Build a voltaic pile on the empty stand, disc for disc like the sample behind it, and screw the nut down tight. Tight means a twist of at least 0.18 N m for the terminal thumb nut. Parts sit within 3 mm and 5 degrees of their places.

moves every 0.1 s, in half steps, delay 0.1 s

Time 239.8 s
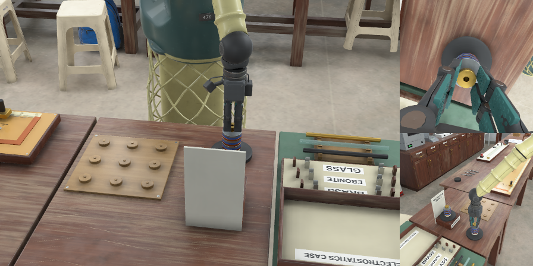C534 R519705568499600499513501599027e492561648

hold
hold
R502498501500500500500
hold
hold
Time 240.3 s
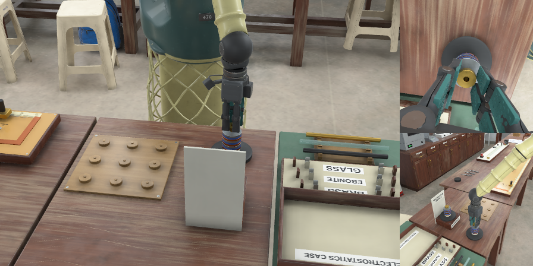C534 R519705568499600499528501596027e492561648

hold
R500498500500500500500
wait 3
R500498500500500500514
R500500500500500500513
hold
hold
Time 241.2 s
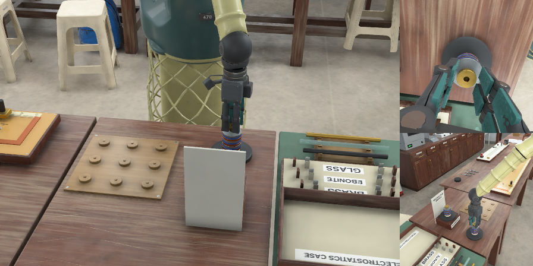C534 R519705568499600500528501596035e492561648

hold
R502500504501472498500
R504502505501428498500
R502502504500402500500
R500500500500398500500e428500465
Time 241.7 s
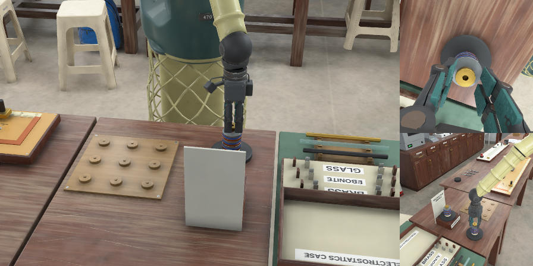C534 R519705569500600500502500600040e487561646

R500498500500400500500
R500500500500398500500
R500502500500396500500e425512461
R500500500500398500500
R500500500500398500500
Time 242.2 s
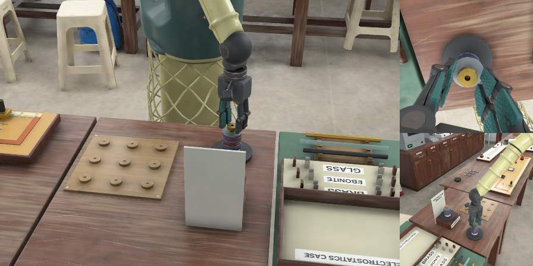C534 R519705569500600499412500548040e467562636

R499500502502398501500e429526466
R500498500500398500500
R500500500500398500500e432532465
R500500500499398502500
R500500500499396502500e438538467
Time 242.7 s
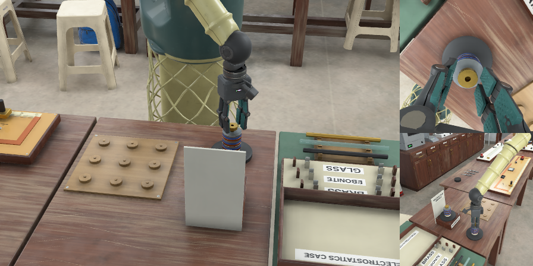C534 R519705569500600500411500454040e449569627

R500500500500398500500
R500500500502398501500
R500500500502398501500e450542474
R502500501500396500500
R500500500500400500500e455542478
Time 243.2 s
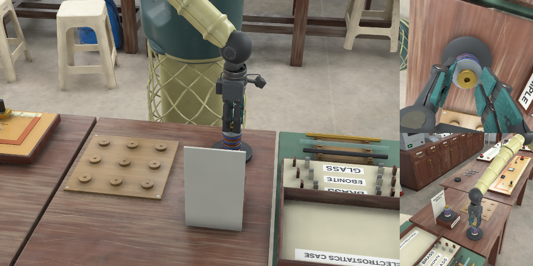C534 R519705569500600500490500401040e433579619

R500500500500398500500
R500502500500398500500e463542480
R502500501500396500500
R502500501500398500500e469540485
R499500502499398502500
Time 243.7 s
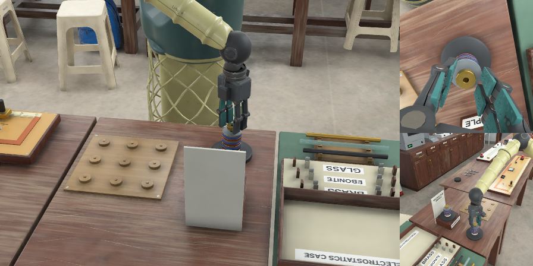C534 R519705569500600500577500437040e422590613

R499500502499398502500e475538486
R500500500502396501500
R500500500502424501500
R500500500500468500500
hold
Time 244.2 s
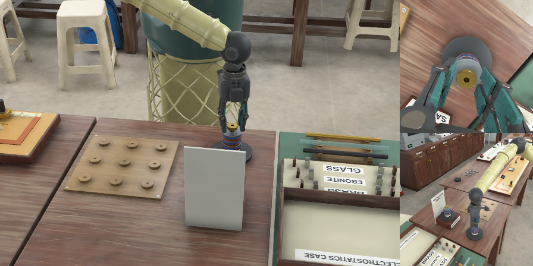C534 R519705569500600500599500515040e416600610

R502500501500500500478
hold
hold
hold
hold
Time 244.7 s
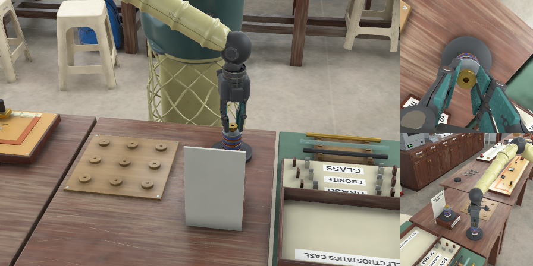C534 R519705569500600500599500515027e416600610

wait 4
R502500501
hold
hold
R503500502498544499500e505492503
R503500502498588499500
R503500502501604498500
R503502502501604498500e523466513
R502502501498602499500
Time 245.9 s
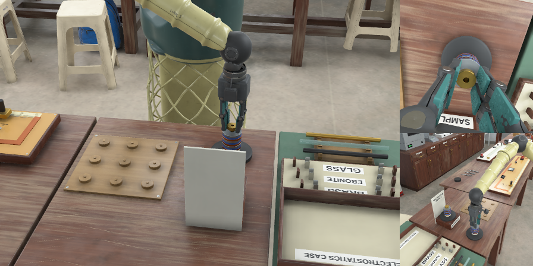C534 R519705569500600500593500463027e420595612

R501502503498604499500e526462515
R501502503500604500500
R501502503500602500500
R501502503500602500500e537460520
R502502504500604500500
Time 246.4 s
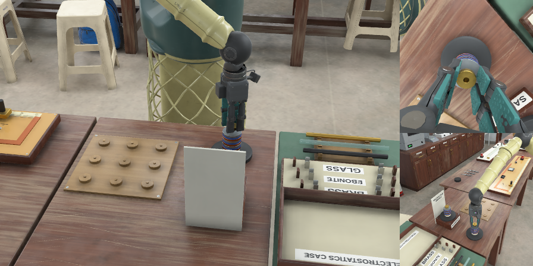C534 R519705569500600500521500402027e428584616

R501500503500604500500
R502500504500604500500e547462526
R502502504500602500500
R502502504500602500500
R501500506500602500500
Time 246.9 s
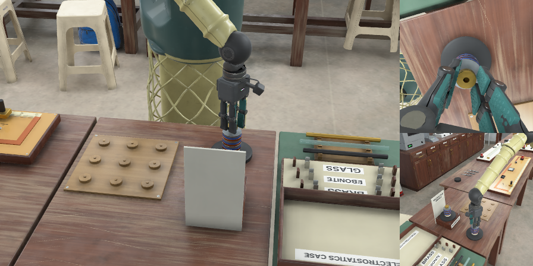C534 R519705569500600500429500429027e440574623

R502500504500604500500e560466529
R502500504500604500500
R502500504501602498500
R504500505501602498500
R504500505500604500500e572480535
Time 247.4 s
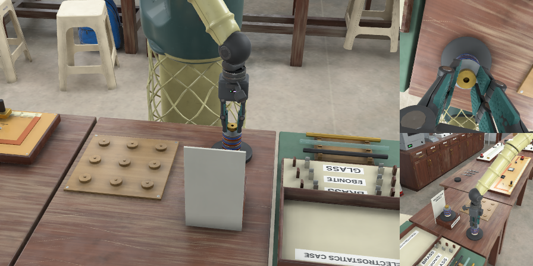C534 R519705568500600500402501519027e457565631

R504500505500602500500
R504500505500604500500
R504500505500604500500
R504500505500604500500e571496534
R504500505500602500500
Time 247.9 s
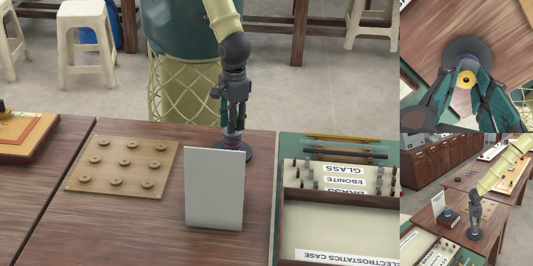C534 R519705568500600499463501593027e477561641

R504500505501596498500
R504500505500558500500
R504500505502520501500
hold
hold
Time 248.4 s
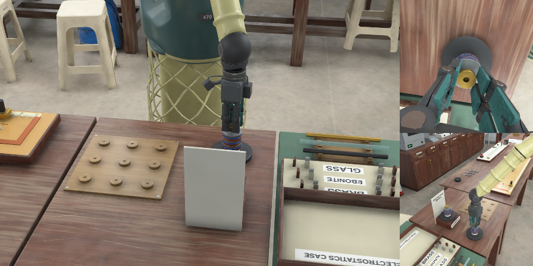C534 R519706568500600499528501596027e490561647

R502498501500500500500
hold
hold
hold
R500500500500500500500
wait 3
R500500500500500500515
R500500500500500500513
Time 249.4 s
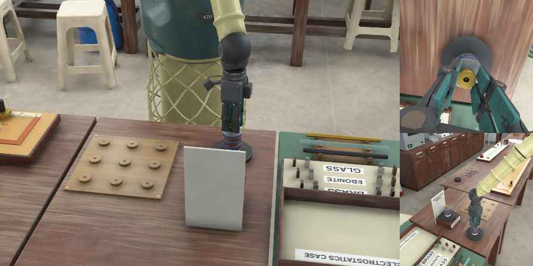C534 R519706568500600499528501596027e490561647

hold
hold
hold
R502500501500470500500
R504500505500428500500
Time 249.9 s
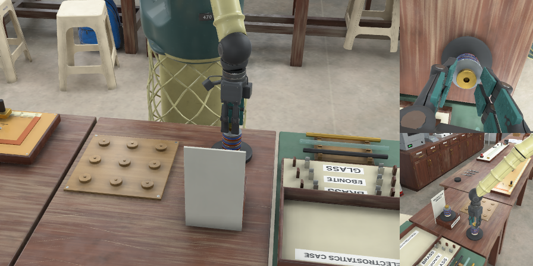C534 R519706568500600499525501597040e490561647

R502500504500404500500
R499500502500398500500e426502463
R500500500502396501500
R500500500502398501500
R502500501500398500500e428512464
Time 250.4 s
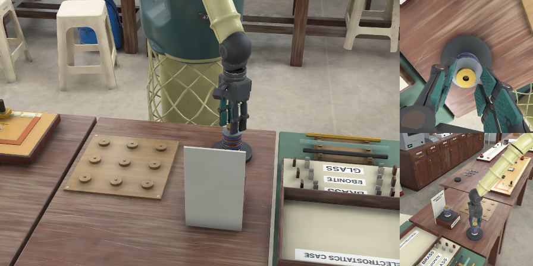C534 R519706569500600500438500578040e474561639

R502498501500398500500
R500500500500398500500e429520463
R500500500500400500500
R500500500500398500500e429530466
R500500500500398500500
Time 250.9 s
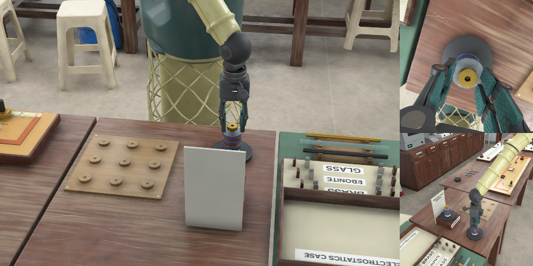C534 R519706569500600500400500492040e455566630

R500500500500398500500
R500500500500398500500e440538468
R502500501499396502500
R500500500499396502500e447542472
R499500502502398501500
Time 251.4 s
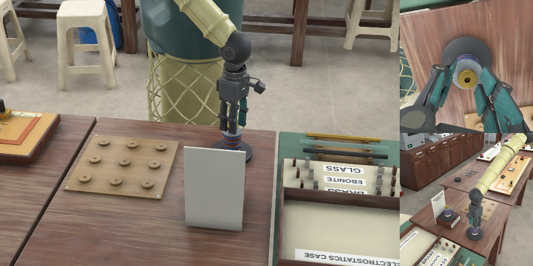C534 R519705569500600499453499412040e438575621

R500500500502400501500
R502500501500398500500e458542477
R502500501500396500500
R500502500500398500500e463542480
R500502500500398500500
